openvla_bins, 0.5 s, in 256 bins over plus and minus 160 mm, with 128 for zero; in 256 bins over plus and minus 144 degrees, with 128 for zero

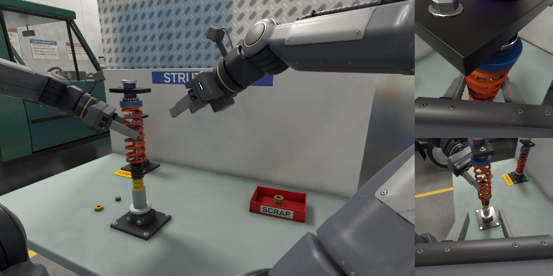R -49 -64 543, -67 37 64, 60 -22 77, 52. L -201 -17 678, 83 46 30, 20 26 -94, 57. Base. Camera 455, -1 -96 -27

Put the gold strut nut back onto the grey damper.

128 128 128 128 128 128 120 127 134 131 128 128 128 109 128 128 128
